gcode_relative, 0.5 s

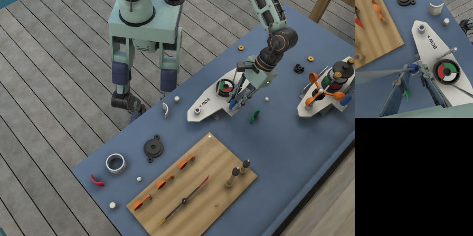R 353 431 104, 25 -32 -91, -77 -64 1, 23. Base. Camera 926 315 1004, -46 -8 -88, -17 99 0

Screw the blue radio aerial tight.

G91 G1 X1.1 Y1.3 Z0.4 A-0.3 B-0.1 C-23.2 S12.6
